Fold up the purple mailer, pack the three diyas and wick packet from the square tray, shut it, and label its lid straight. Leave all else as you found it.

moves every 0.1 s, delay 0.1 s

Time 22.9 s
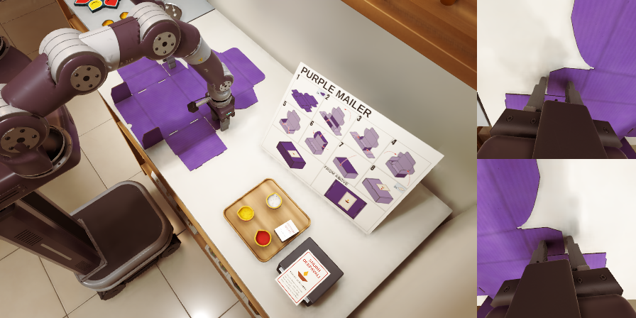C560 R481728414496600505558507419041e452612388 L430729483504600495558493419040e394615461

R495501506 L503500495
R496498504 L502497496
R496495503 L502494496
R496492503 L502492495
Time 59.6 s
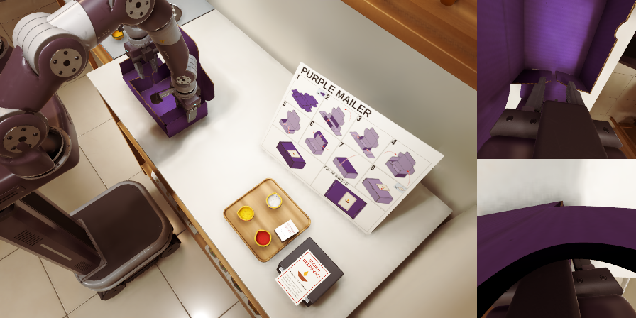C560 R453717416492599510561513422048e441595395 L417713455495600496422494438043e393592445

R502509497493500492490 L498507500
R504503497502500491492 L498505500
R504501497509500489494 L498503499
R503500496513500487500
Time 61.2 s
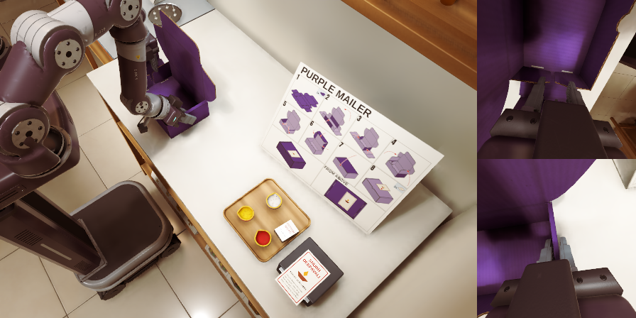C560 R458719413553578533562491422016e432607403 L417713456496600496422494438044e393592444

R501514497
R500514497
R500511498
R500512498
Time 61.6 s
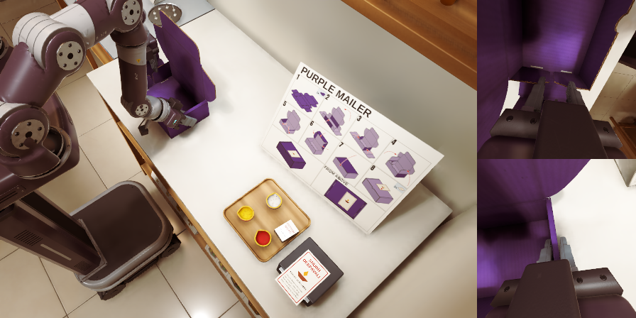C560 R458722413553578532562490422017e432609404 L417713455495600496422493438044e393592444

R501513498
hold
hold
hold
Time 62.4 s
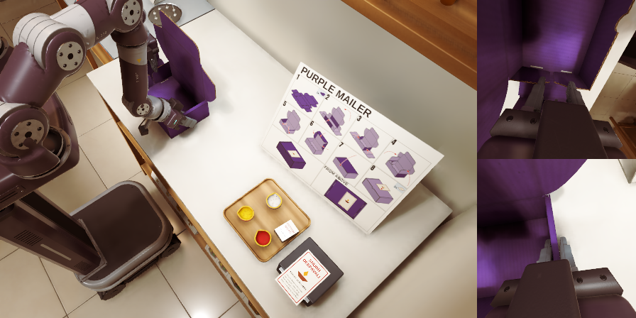C560 R458723413552580531561490422017e432609404 L417713455495600496422494438044e393592445

hold
L499481500
L499461500500499500504
L500460501500493500500
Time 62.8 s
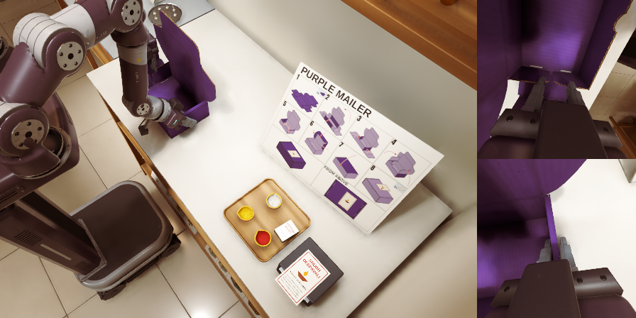C560 R458723413552580530561490422017e432609404 L416708455495600496422493438044e390586443

R501509499500499496510 L500475500499487501504
L501487501499483501500
L500491501499481500505
L499493501499480500500
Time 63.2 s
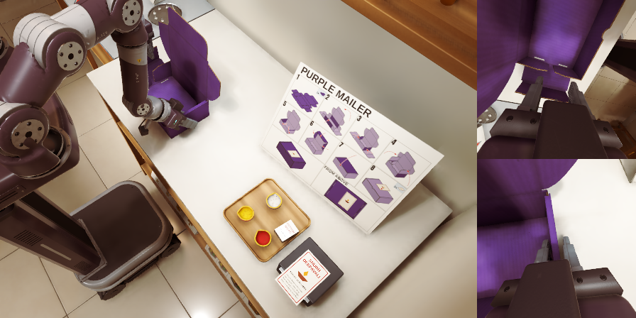C560 R458723413552580530562489422027e432609404 L416698456496600494435493424057e387580443

L499493501499480500504
R502504499501500496492 L500494502499481500500
R502502499 L500495502499481501505
R502501499 L499496502500480501500
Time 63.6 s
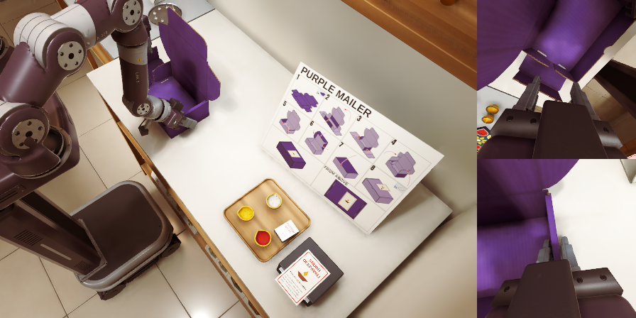C560 R458723413552580530562489422019e432609404 L416695457498600492460492409066e385578443

L498497503500480500505
L498498503499481500500
R501503499 L498499504499481500504
L498500505500480500500
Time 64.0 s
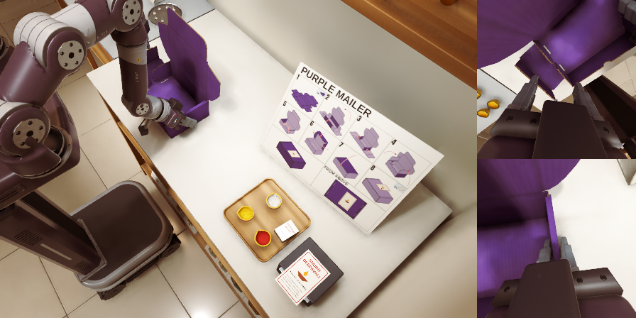C560 R458723413553579530562488422019e432609404 L415694458500600491487491401075e384577445

L498501505500480500505
L498501505499481500500
L498502505499481500505
L498502506500481500500
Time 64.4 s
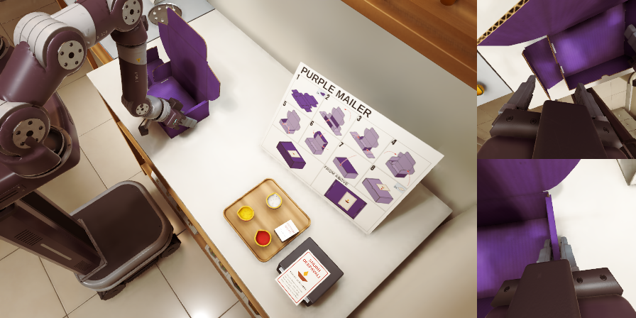C560 R458723413553579530562488422019e432609404 L415695460502600491516490402085e383577447

L498501506500480500504
L498501506500480500500
L498501505499481500505
L498501505499481500500
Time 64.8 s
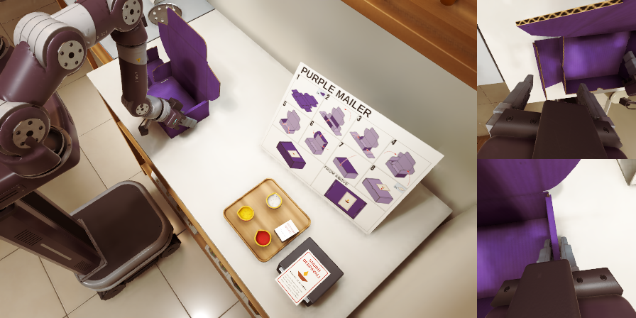C560 R458723413553579530562488422019e432609404 L414696463505600491544490411094e382578448

L498501505500482500500
L499500503500489500500
L499500501500496500500
hold
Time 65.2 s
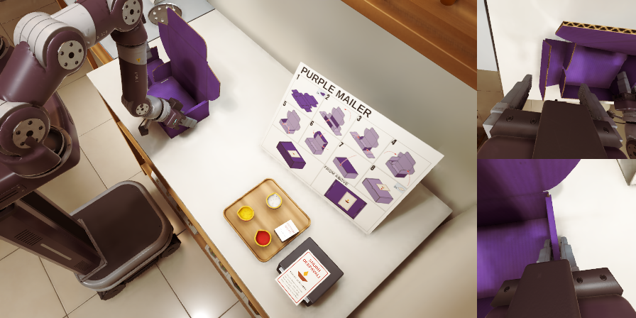C560 R458723413553579530562488422019e432609404 L413696465507599492562489422094e381578449

hold
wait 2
L500499498
hold
hold
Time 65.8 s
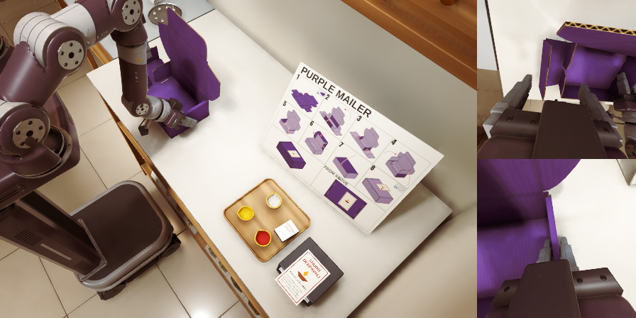C560 R458723413553579530562488422019e432609404 L413696465507599492562490422094e381578449

hold
L501521500
L502543500
L503554501
L504550501
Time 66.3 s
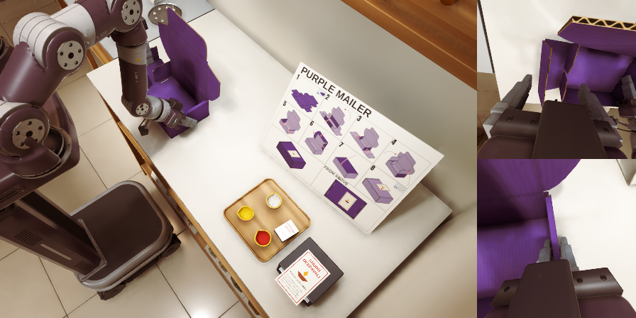C560 R458723413553579530562488422019e432609404 L414708465506599491561490422094e386589453

L504538497
L505522493
L505508492
L504499494
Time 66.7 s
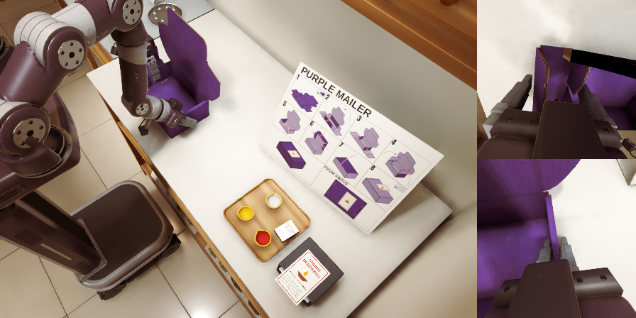C560 R458723413553579530562488422019e432609404 L416722464506599492561490422094e390599453

L504493494
L505491493
L505491493
L505491492498500499500
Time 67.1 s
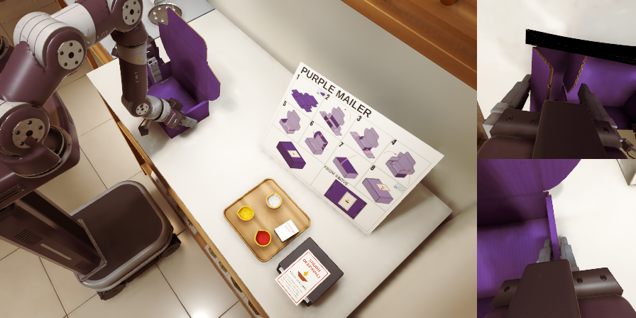C560 R458723413553579530562488422019e432609404 L417719462506600493561490422094e391596451

L506488491494500496500
L508484490490500493500
L509482489488500490500
L510483488487500489500
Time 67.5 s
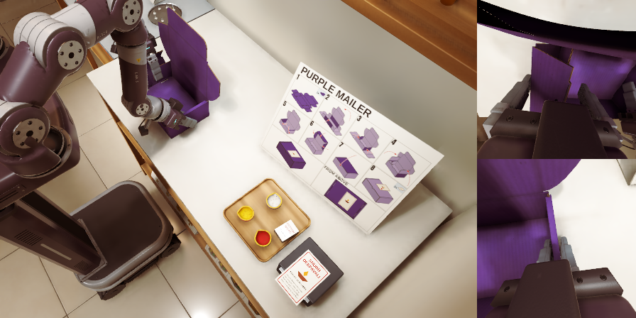C560 R458723413553579530562488422019e432609404 L420713458512598483561479423094e387593452

L509485488486500489500
L509487489486500490500
L508489491487500490500
L507490492489500491500
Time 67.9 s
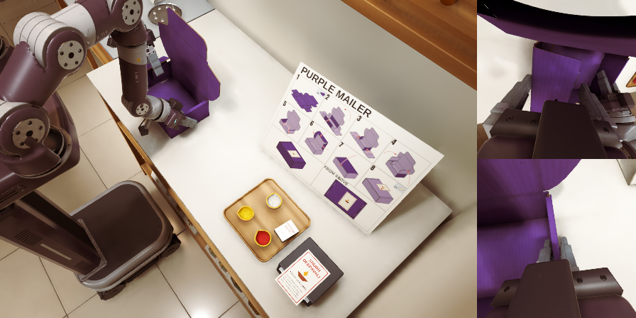C560 R458723413553579530562488422019e432609404 L423708454526590466556457429094e382594455

R501503499501500498500 L506493492493500493500
L504496494496500496477
L499501499
L495505504499500500470
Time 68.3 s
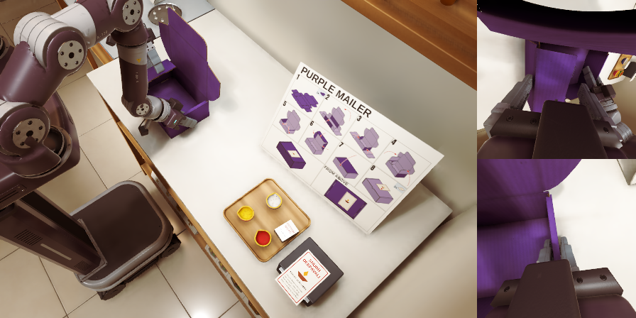C560 R458723413553579531562489422020e432609404 L425706452534584458552446434072e381595456

L494508506501500501500
L495509503502500502500
L497510502505499505500
L499511500508499507500
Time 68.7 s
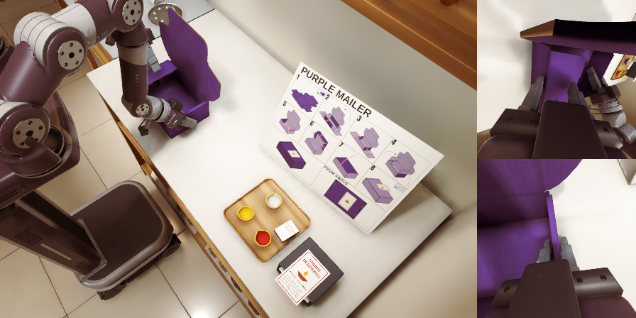C560 R458723413553579530562489422020e432609404 L423709455532586460553449432050e381597457

L500513498511500509500
L499515497513500510500
L499515497514500511500
L499515497515500512500
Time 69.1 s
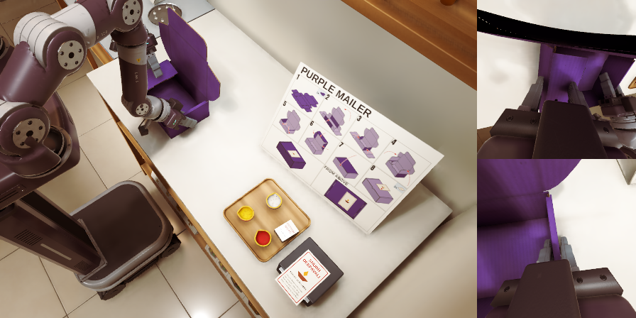C560 R458723413553579530561489422019e432609404 L423715454520595474559467426050e388597452

L500514498516500513500
L500513499516500512491
L499509501513500509500
L498506502509499504485
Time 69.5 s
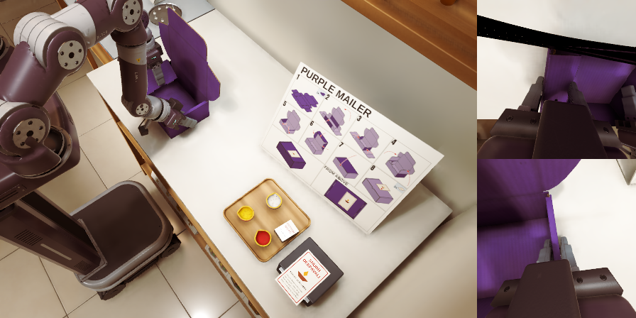C560 R458723413553579530561489422020e432609404 L423720454503600495561494421043e397598445

L498504503508499496500
L499504502508500487490
L498502502508501483490
L497503502509500483492
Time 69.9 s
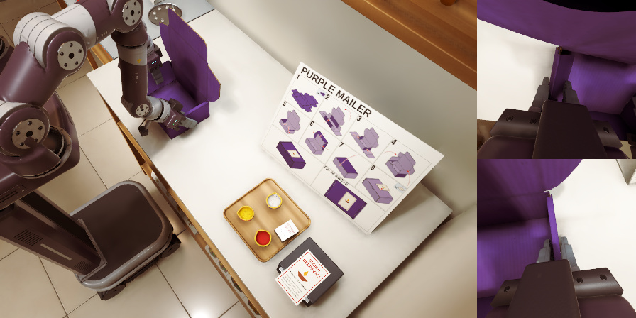C560 R458723412553579531562489422020e432609404 L423720456513599506561497421027e396596444

L496503503510500483500
L497502503511500484495
L497502503512499487500
L498503503513498490500
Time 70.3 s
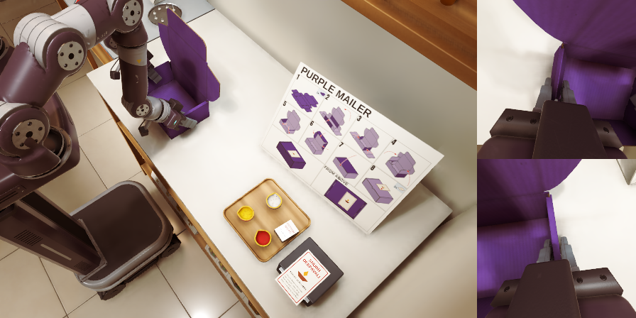C560 R458723413553579531562489422019e432609404 L422720457537591519559493420020e394599442

L497503504515497494500
L496503506516497498492
L495504506515498500494
L496505504513499501500
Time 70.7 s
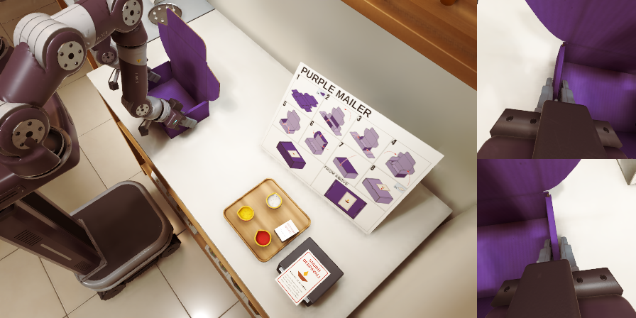C560 R458723413553579531562489422019e432609404 L421720458544582538561504421016e397604436

L497508503508499502500
L497511502504499502497
L498512501
L498513501
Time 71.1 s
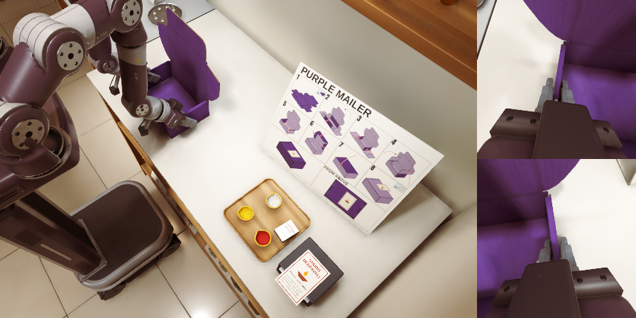C560 R458723413553579531562489422019e432609404 L421722459544578545561511421017e399607434

L498512500
L499512500
L499513500
L499514501
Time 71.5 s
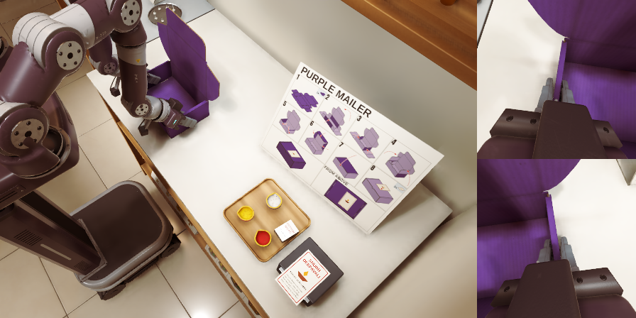C560 R458723413553579531562489422019e432609404 L421723459543579544561510421017e399608435

hold
hold
hold
L500512501
